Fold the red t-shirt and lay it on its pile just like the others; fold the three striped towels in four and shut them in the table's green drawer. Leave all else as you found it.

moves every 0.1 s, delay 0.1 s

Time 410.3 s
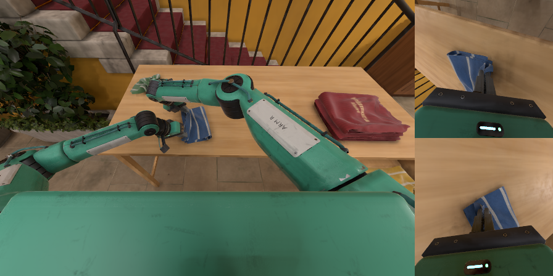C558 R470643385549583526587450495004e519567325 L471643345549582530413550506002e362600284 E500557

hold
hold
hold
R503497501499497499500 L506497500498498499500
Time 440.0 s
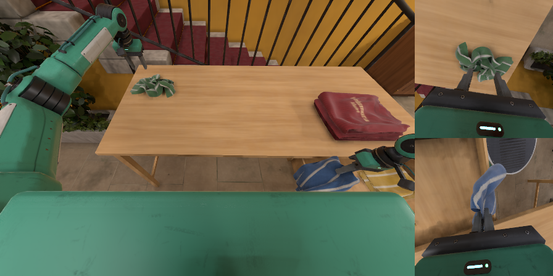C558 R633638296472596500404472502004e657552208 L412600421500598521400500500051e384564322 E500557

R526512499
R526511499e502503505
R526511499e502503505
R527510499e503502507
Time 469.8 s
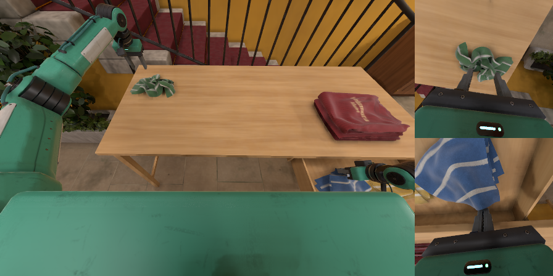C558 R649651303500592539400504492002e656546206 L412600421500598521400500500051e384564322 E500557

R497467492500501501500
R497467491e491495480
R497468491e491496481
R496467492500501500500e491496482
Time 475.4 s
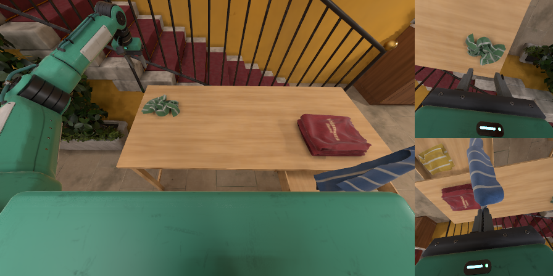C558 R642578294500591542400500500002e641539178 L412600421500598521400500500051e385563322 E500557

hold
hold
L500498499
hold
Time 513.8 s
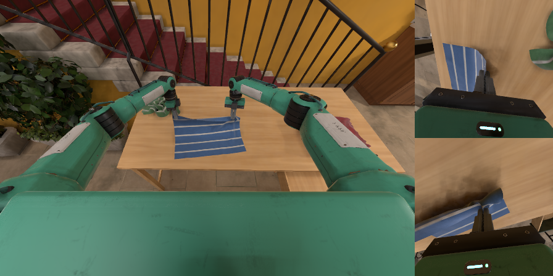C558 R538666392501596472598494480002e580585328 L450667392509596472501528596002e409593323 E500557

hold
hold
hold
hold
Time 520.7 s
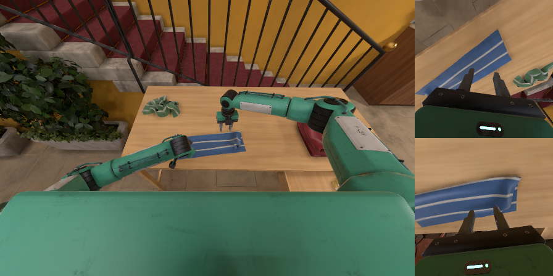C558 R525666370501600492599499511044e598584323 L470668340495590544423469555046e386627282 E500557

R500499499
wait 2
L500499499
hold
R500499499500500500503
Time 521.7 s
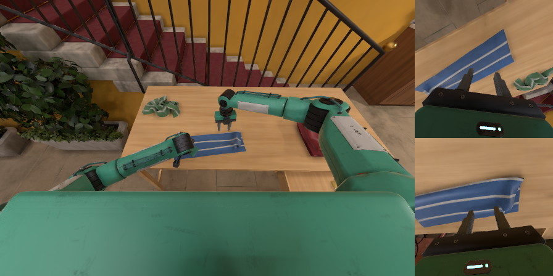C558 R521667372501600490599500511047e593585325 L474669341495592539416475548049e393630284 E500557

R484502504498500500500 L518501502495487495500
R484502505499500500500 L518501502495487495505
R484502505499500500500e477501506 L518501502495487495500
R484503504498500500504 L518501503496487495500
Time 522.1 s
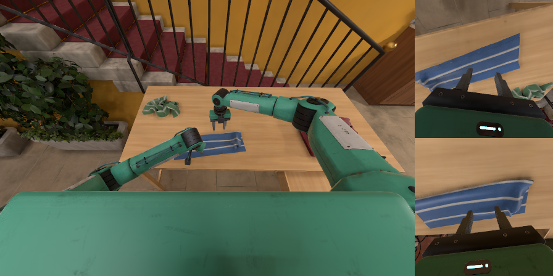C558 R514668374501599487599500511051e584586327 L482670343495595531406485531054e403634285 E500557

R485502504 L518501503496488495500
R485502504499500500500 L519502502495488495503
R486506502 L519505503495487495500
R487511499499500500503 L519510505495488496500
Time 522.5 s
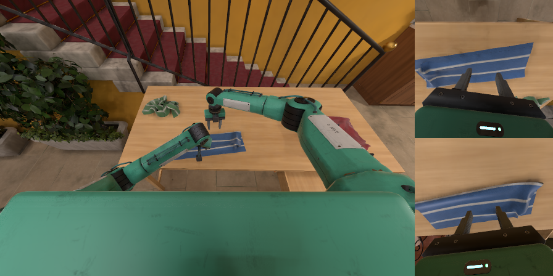C558 R508670376501599485599500511055e578587328 L490671344497597524402493516057e411637285 E500557

R489514497 L519513506496489497500
R489514497 L520514506496489498503
R489514496501499500500 L520514506495489498500
R489514496 L519513506495489497500
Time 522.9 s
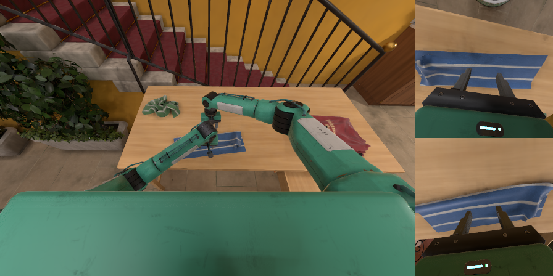C558 R502676375502599484599500511058e570591328 L498677347497599516400498498060e423639285 E500557

R492509497 L513509504497492498500
R497503498500500500503 L506503501
hold
hold
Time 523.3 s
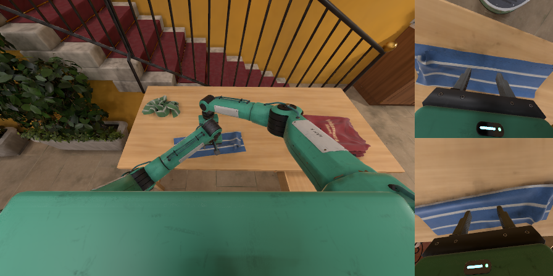C558 R500680375502599484599500511061e566593327 L503681348498599512401499489060e431640286 E500557

hold
hold
R500505499 L499506500501500500500
R499512499 L499512501502499500503
R498514498 L498515502
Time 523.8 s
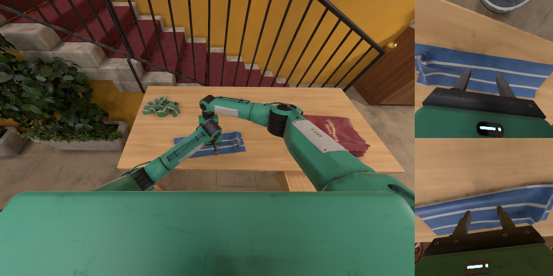C558 R500681375502599484599500511061e566594327 L503682349498599513401500489060e430640286 E500557

R498513499499500499500 L499514502501500500500e498500501
R500514499 L499514501502500500500
R499514499 L499513501
R500511499 L499511500
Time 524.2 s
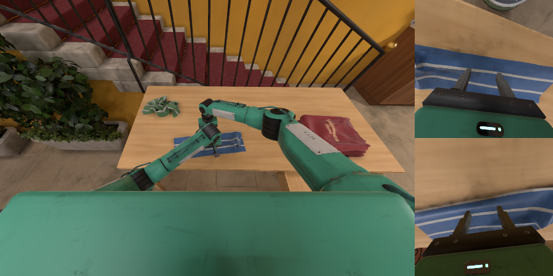C558 R499687375502598483599499511061e561597325 L502688350498599515401500489063e430641285 E500557

R500507498 L500508499
R500506498e492501499 L500507499
R500507499 L500507499
R500506500 L500507500
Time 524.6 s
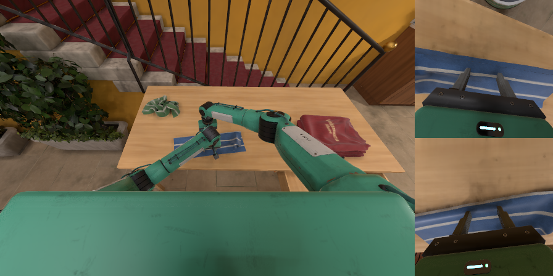C558 R499692375502599483599500511061e558599324 L502693350498599515401500489063e430641284 E500557

R501506499 L500506500
R501503499
hold
hold
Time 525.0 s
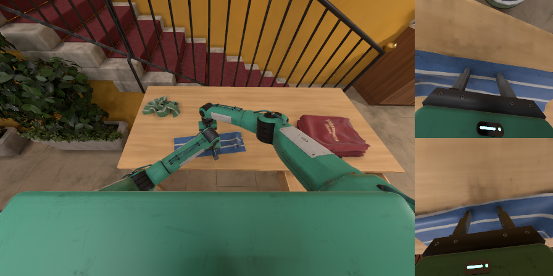C558 R499694375502599483599500511061e557600324 L502695350498599515401500489063e430641284 E500557

R501503499500499500493 L500500499500500500491
L500500499
hold
hold
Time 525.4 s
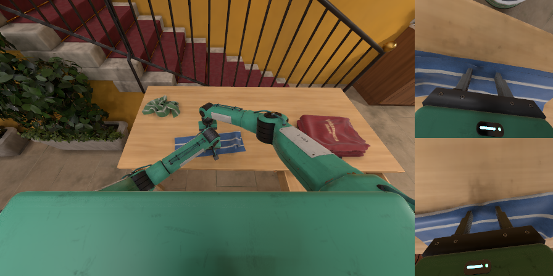C558 R499694375502599483599500512054e557600324 L502695350498599515401500489054e430641284 E500557

R501503498500500499492 L500500500500500500493
hold
hold
hold
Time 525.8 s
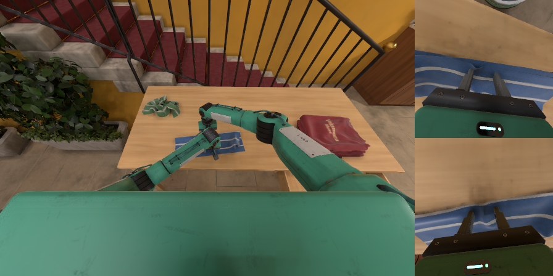C558 R499694375502599483599500512046e557600324 L502695350498599515401500489047e431641284 E500557

R502503498500500500492 L500500499500500500492
hold
hold
hold
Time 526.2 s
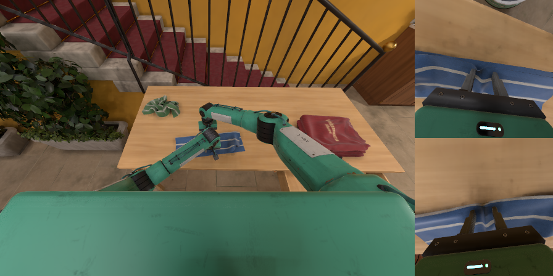C558 R499694375502599483599500512039e557600324 L502695350498599515401500489039e431641284 E500557

R501503498500500499492 L500500500500500500492
hold
hold
hold
R502503498500500500492 L500500500501500500492
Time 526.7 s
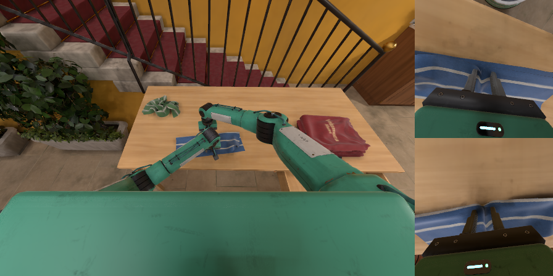C558 R499694375502599484599500512031e557600324 L502695350498599515401500489031e431641284 E500557

hold
L500500499
hold
R502503498499500499492 L500500499500500500492
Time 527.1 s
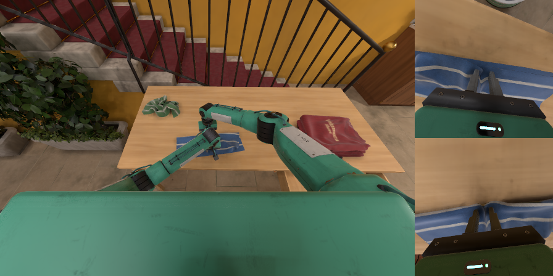C558 R499694375502599484599500512024e558600324 L502695350498599516401500489023e430641284 E500557

hold
hold
hold
R502503498500500500492 L500500500500500500494
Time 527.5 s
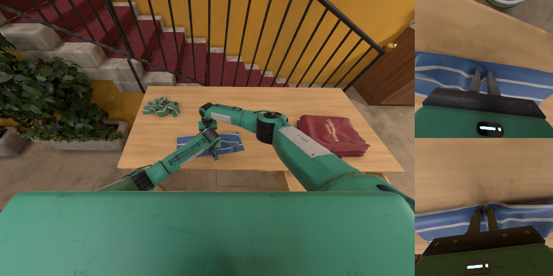C558 R499694375502599483599500512016e557600324 L502695350498599516401500489016e430642284 E500557

hold
L500500500500500500497
hold
R501503498500500499495
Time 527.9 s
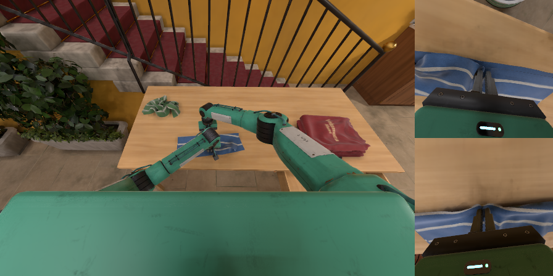C558 R499694375502599483599500512007e557600324 L502695350498599516401500489007e430641284 E500557

hold
hold
hold
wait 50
R501496498 L500495499
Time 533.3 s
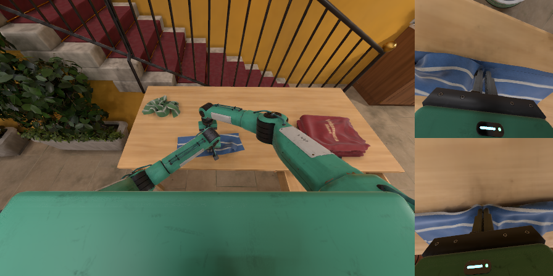C558 R499694375502599483599500512002e557600324 L502695350498599516401499489007e430641284 E500557

R500489499 L500488499
R500484500 L500484500
R500483499 L501482499
R500483498 L501483498500500500495
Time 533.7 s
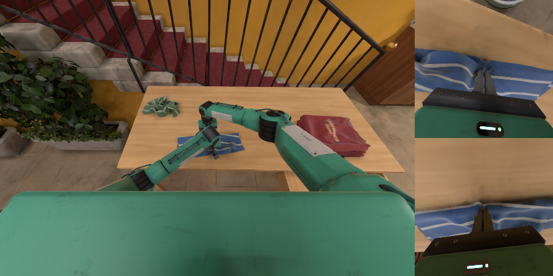C558 R499690375503599483599499512002e559598325 L502691350498599516401500489004e430641284 E500557

R500482498 L500484498
R501483499 L500483499
R500483499 L500483499
R500483499e503490504 L500484499
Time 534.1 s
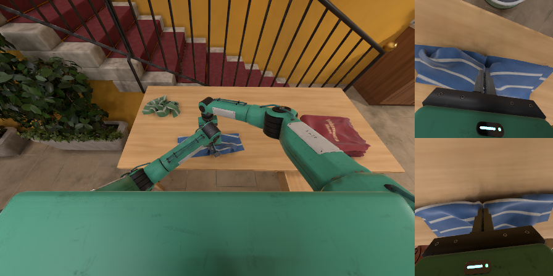C558 R499683375503599483599499512002e563595326 L502684350498599516401500489003e430640285 E500557

R500484499 L499485499
R500490500 L500490499
hold
hold
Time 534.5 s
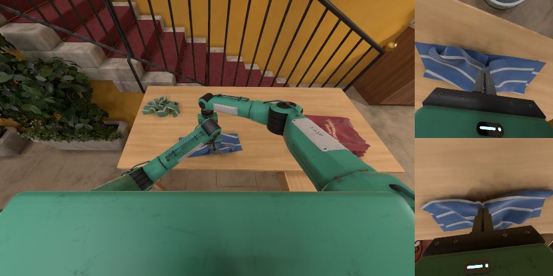C558 R499677375503599483599499512002e565592328 L502678350498599516401500489003e430640286 E500557

hold
hold
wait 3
R500489498 L500489498e498497506
R500480498 L499480497
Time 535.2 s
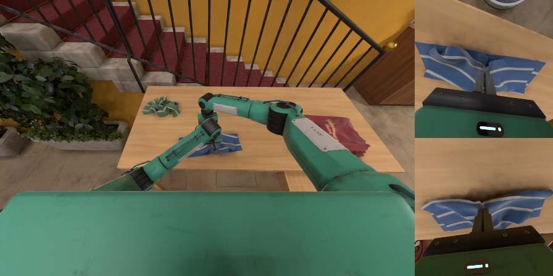C558 R499677375503599483599499512002e565592328 L502678350498599516401500489003e430640286 E500557

R500476498 L499476497
R500476498 L500477497
R500476499 L500476498
R500476498 L500477497
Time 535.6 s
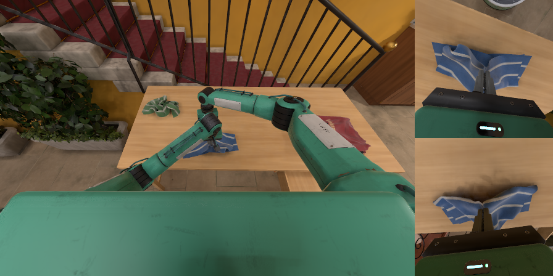C558 R499667374503599483599499512002e569587329 L502667349498599516401500488003e429638289 E500557

R500476498e503487504 L500477497
R501476499500501500500e504486504 L500477497
R500476498 L500477497
R500476499 L500476497
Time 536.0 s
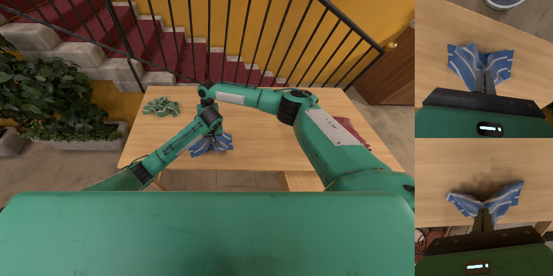C558 R499657374502599483599499511002e572582331 L502658349498599516401500488003e430636291 E500557

R500476499 L500476497
R500476498 L500477497e502492511
R500475498500500500500 L500477497e495486518
R500476499 L500477497e488478525
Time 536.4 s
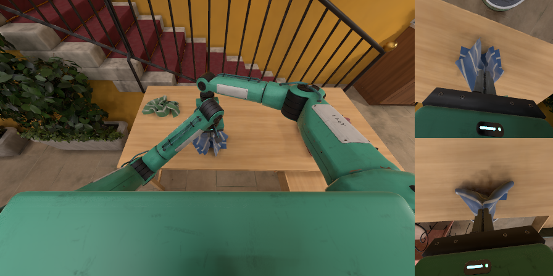C558 R499647373502599483599500511002e574577332 L502647348498599516401500488003e432634295 E500557

R500476499 L500477497e485474528
R500476499 L499477497e486473527
R500476499 L500477496e488474525
R500477499 L500478496e491476522
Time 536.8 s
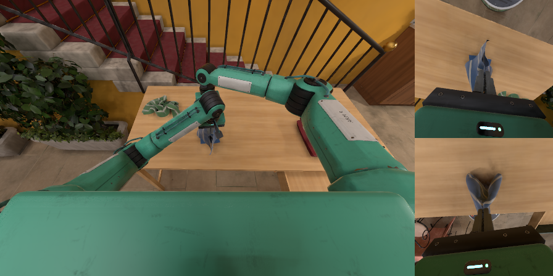C558 R499636373502598483599500512002e576571332 L502636348498599516401500488003e425621309 E500557

R500486499 L500486497e495485513
R500494500
hold
hold
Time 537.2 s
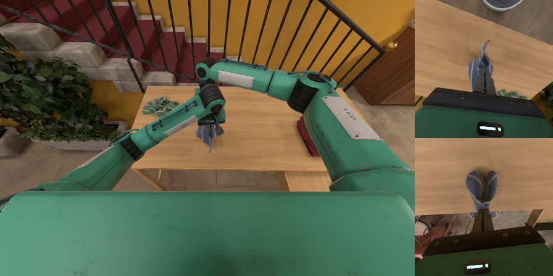C558 R499632372502598483599500512002e577569333 L502633347498599516401500488003e423617312 E500557

hold
hold
hold
hold
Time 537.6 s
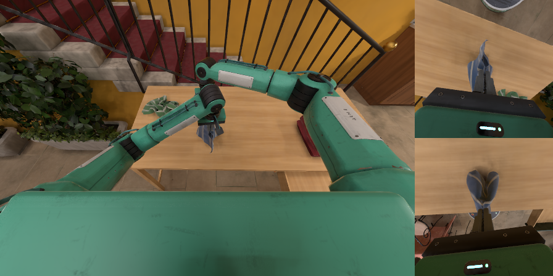C558 R499632372502598483599500512002e577569333 L502633347498599516401500488003e423617312 E500557

hold
hold
hold
hold
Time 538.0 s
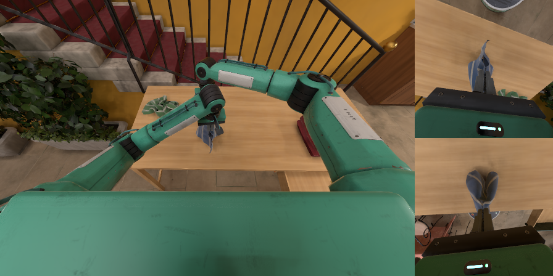C558 R499632372502598483599500512002e577569333 L502633347498599516401500488003e423617312 E500557

hold
hold
hold
hold
R504498501501506500500 L498499499500507500500e491491505
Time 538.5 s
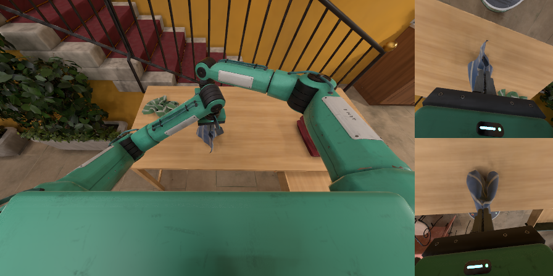C558 R499632372502598483599500512002e577569333 L502633347498599516401500488003e423617312 E500557

R506498503501512500500 L495498500500513500500e481482510
R507498503500515500500 L493498501499515500500e478479511
R507499503500515500500 L493499501499515500500e479478511
R507499503501515500500 L493499501500515500500e479477510
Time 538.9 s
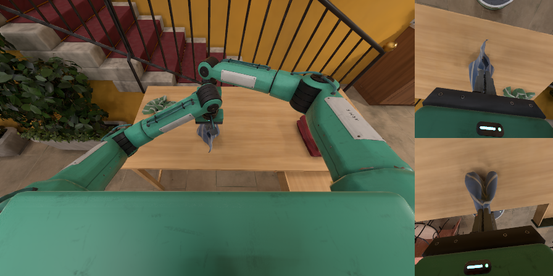C558 R501632373500598482600500497002e579570332 L500633348500599516400500503003e417611315 E500557

R508498503501515500500 L493499502500515500500e480478509
R508498502501515500500 L494498502499515500500e484484505
R508498501501515500500 L494498503499515500500e488490502
R508498501500516500500 L494499503500515500500
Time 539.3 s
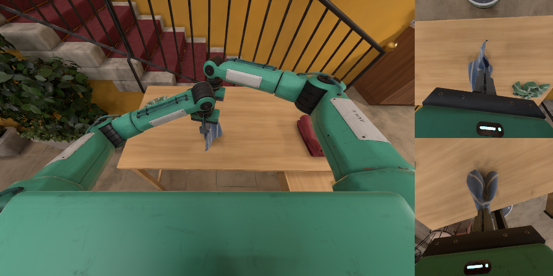C558 R503632374496598483597500475002e583570331 L497632350504599516403500525003e409602319 E500557

R507499501500516499500 L493499504500515500500
R507499501501515499500 L493499504500516500500
R508498501501515500500 L493499504500516500500
R508498500500515500500 L494499504500515500500
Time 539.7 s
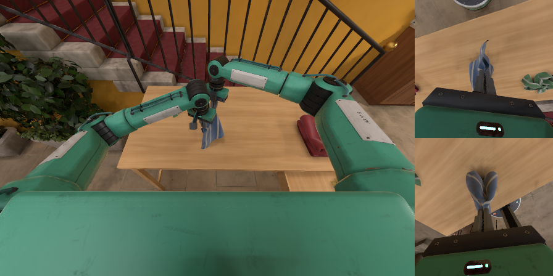C558 R506631374492598485589500454002e587571330 L494632352508599515411500546003e404599319 E500557

R507499499500515499500 L495499505500515500500
R507499499501515499500e507499498 L494499506500515500500
R506499499501515500500e508498498 L494498506500515500500
R506498499500516500500 L494498506500515500500
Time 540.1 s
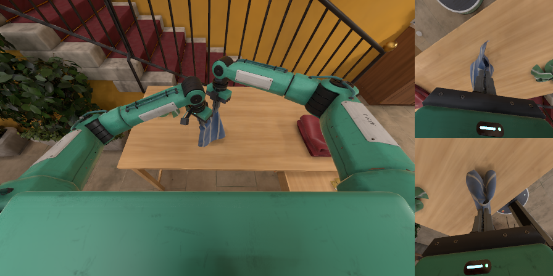C558 R509631374488598487575500434002e593571328 L492632356511599512425500567003e400596319 E500557

R507498498500516499500 L495499506500515500500
R507499498501515499500 L495499507500516501500
R506499497501515500500 L495499508500516501500
R505499497500515500500 L496499508500515500500
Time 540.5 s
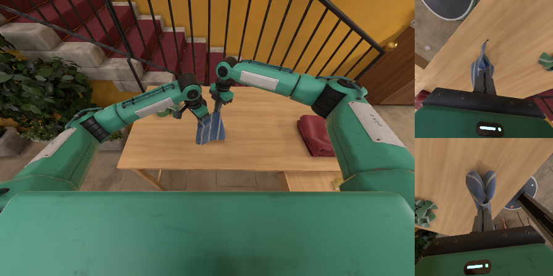C558 R510630374486598490560500420002e596571327 L490631358513599510440500580003e398595319 E500557

R505498497500515499500 L496498508500515500500
R505498497500515499500 L496498508501515500500
R504499496500515500500 L496499508500515500500
R503499496500515500500 L496499509500515500500
